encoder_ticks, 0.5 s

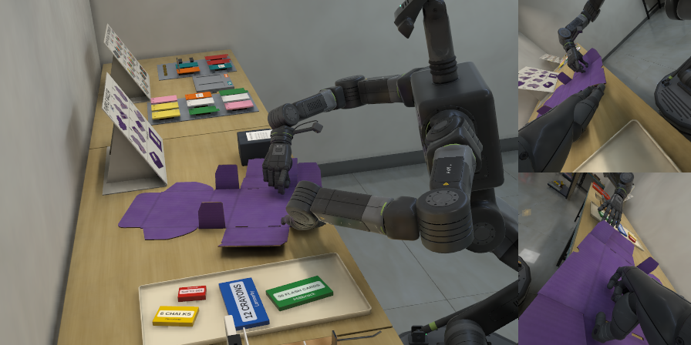R joints 80 47 -77 102 104 -54 -40, 476 -88 803, 2 13 -99, 9 99 13, 30, tips 16 16 107, 16 78 107, 6 43 74, -10 41 66, -21 39 59. L joints 68 83 -66 117 119 -58 -59, 383 274 818, 4 -10 -99, -16 98 -10, 29, tips 56 -104 74, 27 -143 97, 4 -152 102, -18 -145 97, -40 -123 85. Torso joints 183. Base. Camera 258 1755 1643, 14 -91 -38, -99 -12 -8
2961,2585,1170,3210,3229,1432,1594,30,16,16,107,16,78,107,6,43,74,-10,41,66,-21,39,59,2817,2991,1300,3375,3399,1391,1371,29,56,-104,74,27,-143,97,4,-152,102,-18,-145,97,-40,-123,85,183,0,0,2048

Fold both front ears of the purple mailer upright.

2954,2584,1170,3209,3232,1438,1588,30,17,12,104,16,77,107,6,43,74,-10,41,66,-21,39,59,2897,2905,1238,3447,3289,1435,1556,28,56,-104,74,27,-144,97,5,-153,102,-18,-145,97,-40,-123,85,181,0,0,2048
